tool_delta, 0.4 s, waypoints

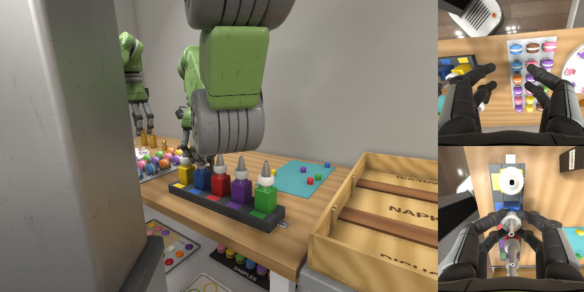R -59 193 612, 0 100 0, 63 0 77, 15, tips 20 -14 146, 18 18 146, -18 14 146, -18 -14 146. L -274 124 743, 0 100 0, -70 0 72, 52, tips 19 34 146, 18 -34 146, -18 -34 146, -18 34 146. Base. Camera 1170, -1 25 97, 100 4 0

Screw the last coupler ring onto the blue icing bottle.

R500501494501499436520t498489500i500509500m500511500r500490500 L500500500500500500501t500501500i500500500m500500500r500501500 B500500500
